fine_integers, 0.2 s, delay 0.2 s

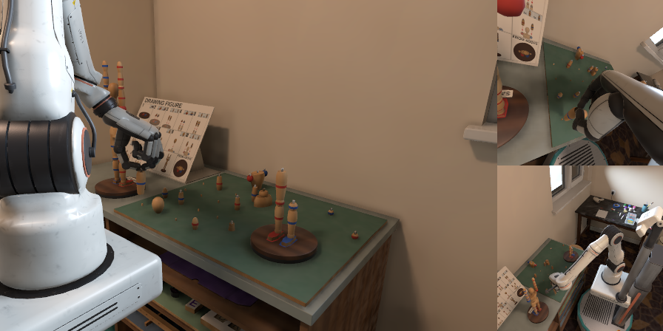R 445 290 118, 0 0 -100, 78 -63 0, 0, tips 24 55 154, 26 76 157, 10 62 93, -14 58 83, -31 58 75. Base. Camera -158 -517 435, 78 56 -29, 59 -81 4
44508,28986,11785,28332,13519,-17,0,2428,5532,15432,2645,7554,15661,951,6230,9301,-1435,5846,8253,-3057,5813,7484,0,0,0

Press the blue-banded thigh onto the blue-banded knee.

45426,22886,16116,28311,13385,43,0,2529,5891,15259,2684,7343,15544,951,6329,9199,-1434,6045,8251,-2990,5797,7521,-16,8,0
